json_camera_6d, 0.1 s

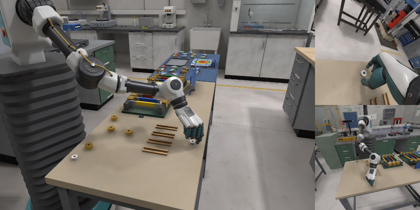R 141 134 887, 2 90 43, 67 31 -68, 21, tips 15 22 125, 15 72 126, 7 44 74, -10 40 66, -21 39 60. Base. Camera 1381, -1 -90 -43
{"arm": {"position": [0.141, 0.134, 0.887], "rotation": [0.743, -0.298, 0.600, 0.669, 0.309, -0.676], "gripper": 0.021, "thumb": [0.015, 0.022, 0.125], "index": [0.015, 0.072, 0.126], "middle": [0.007, 0.044, 0.074], "ring": [-0.010, 0.040, 0.066], "little": [-0.021, 0.039, 0.060]}, "base": [0.000, 0.000, 0.000]}

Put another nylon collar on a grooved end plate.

{"arm": {"position": [0.142, 0.144, 0.892], "rotation": [0.742, -0.298, 0.600, 0.670, 0.308, -0.676], "gripper": 0.021, "thumb": [0.015, 0.022, 0.125], "index": [0.015, 0.072, 0.126], "middle": [0.007, 0.044, 0.074], "ring": [-0.010, 0.040, 0.066], "little": [-0.022, 0.039, 0.060]}, "base": [0.000, 0.000, 0.000]}
